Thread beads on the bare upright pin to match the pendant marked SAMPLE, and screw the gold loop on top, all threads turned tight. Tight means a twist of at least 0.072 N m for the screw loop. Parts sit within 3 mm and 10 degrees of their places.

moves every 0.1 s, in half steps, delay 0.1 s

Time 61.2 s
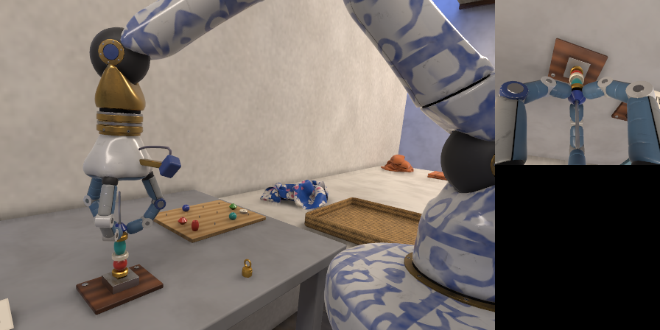C509 R459549357500600500418500443018t500482632i515508631m484508632e530445359

Rt500499500i501501500m499501500
Rt500498500i501501500m498501500
Rt500498500i502501500
R500494500
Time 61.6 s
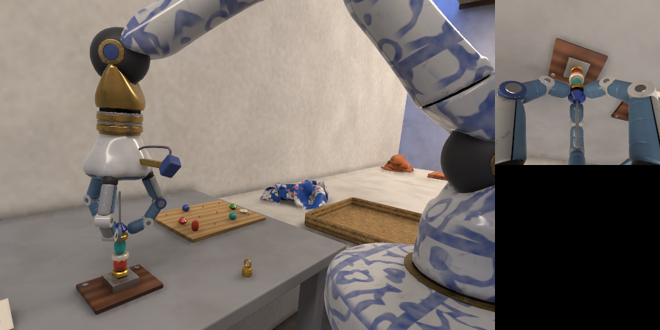C509 R459549357500600500418500443022t500480632i516509632m483509632e530445359

R500472500t500499500i502501500m499501500
R501446502t500499500
R505422503i501501500m499501500
R507412509i501501501m499501501
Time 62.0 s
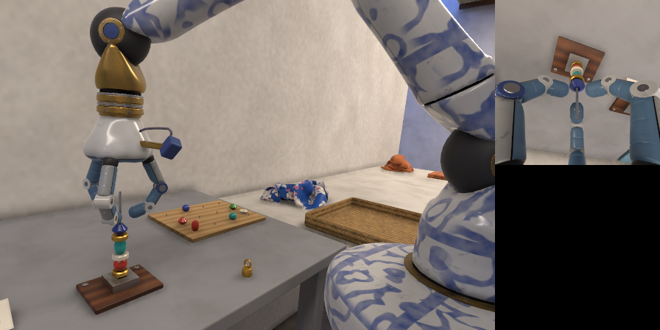C509 R459536357499600500418499443025t500479632i518510632m482510632e534442358

R520430538
R535460570
R546490586m500501500
R548510590
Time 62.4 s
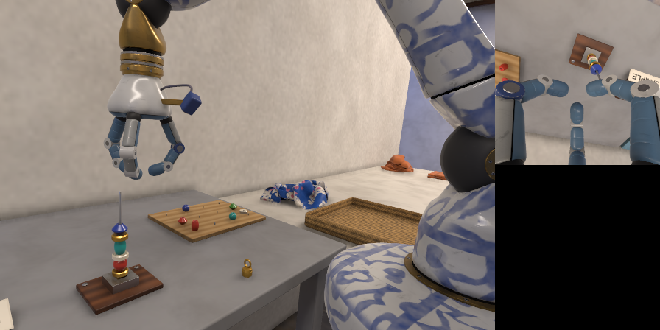C509 R466528370499600499418499443026t500479632i518510633m481510633e543437361

R548524590502500499500e521492517
R547532588
R546534586
R545536589
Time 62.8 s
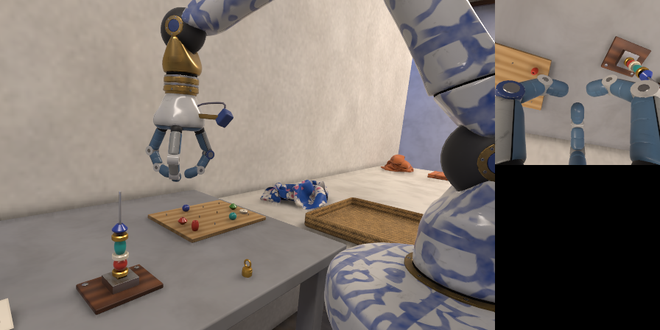C509 R477535389500600499418500443026t500479632i518510633m481511633e547436366

R544538588
R544538585
R547538585
R547538588
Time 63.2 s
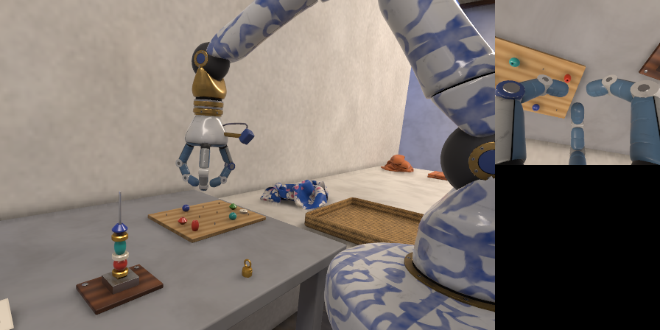C509 R487543408500600499418500443026t500479632i518510633m481511633e548438374

R546536586
R544538585
R541544577
R535546567
